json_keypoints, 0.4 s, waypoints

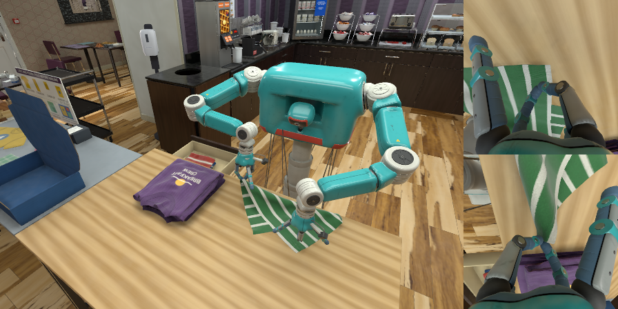R 376 -140 918, 12 1 -99, 72 -69 8, 0, tips 0 -4 121, 96 0 108, 0 9 122, -95 0 110. L 510 157 856, 1 -1 -100, 97 24 1, 0, tips 0 3 121, 91 0 113, 0 -6 121, -88 0 115. Base. Camera 1112 254 1590, -71 -44 -55, -51 86 -2
{"right": {"points": [361.5, -141.9, 1037.5, 368.6, -133.2, 917.6, 383.0, -147.0, 919.1], "thumb": [0.0, -4.2, 121.3], "index": [96.3, 0.0, 108.4], "middle": [0.0, 8.5, 122.2], "ring": [-95.1, 0.0, 109.6]}, "left": {"points": [508.9, 158.0, 976.0, 519.7, 159.0, 856.1, 500.3, 154.2, 856.0], "thumb": [0.0, 3.4, 120.9], "index": [91.3, 0.0, 112.9], "middle": [0.0, -6.0, 121.4], "ring": [-87.9, 0.0, 115.4]}, "base": [0.0, 0.0, 0.000]}

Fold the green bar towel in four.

{"right": {"points": [361.7, -141.4, 1038.6, 369.4, -133.1, 918.7, 383.9, -146.8, 920.4], "thumb": [0.0, 0.6, 119.1], "index": [96.2, 0.0, 109.2], "middle": [0.0, -1.1, 117.2], "ring": [-96.7, 0.0, 108.5]}, "left": {"points": [508.0, 157.9, 977.6, 518.6, 159.1, 857.6, 499.2, 154.2, 857.5], "thumb": [0.0, 4.9, 120.7], "index": [93.3, 0.0, 111.4], "middle": [0.0, -5.7, 120.6], "ring": [-92.6, 0.0, 111.6]}, "base": [-0.1, 0.0, 0.000]}
